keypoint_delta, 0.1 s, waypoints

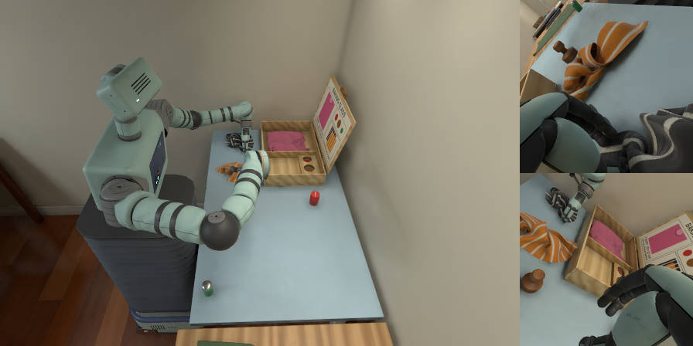R 21 791 773, 0 100 0, 33 0 94, 35, tips 13 16 105, 18 63 105, 4 63 106. L -61 1030 1250, 0 100 -1, -9 1 100, 23, tips 13 -22 104, 18 -58 105, 3 -58 105. Base. Camera 1042, 1 70 72, 100 -2 0

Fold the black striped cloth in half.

R500501501502500503499500495t500501500i500500500m500500500 L500502502502501479498501526t501485496i500510498m500506499 B500501500
